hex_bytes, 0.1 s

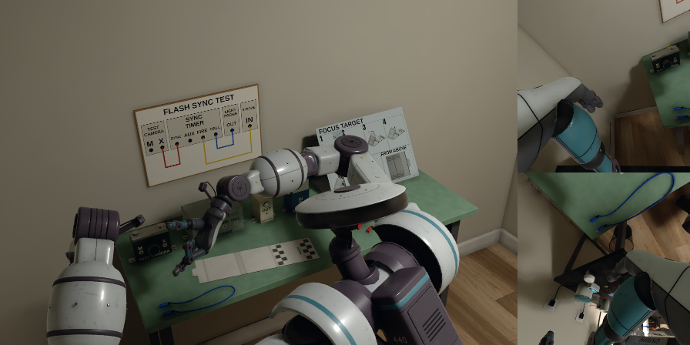R -287 903 1152, -69 -14 -71, 3 97 -22, 85, tips 21 -14 152, 21 129 153, 9 54 93. L -436 836 960, 0 100 0, 72 0 -69, 119, tips 22 14 152, 30 -130 154, 6 -130 154. Base. Camera 1162, -3 50 86, 100 6 0

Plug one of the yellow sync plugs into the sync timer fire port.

7CE8B37B56B26FD67F48E800800800800800800800800800800800800800800800000800800800800800800800800800800800800
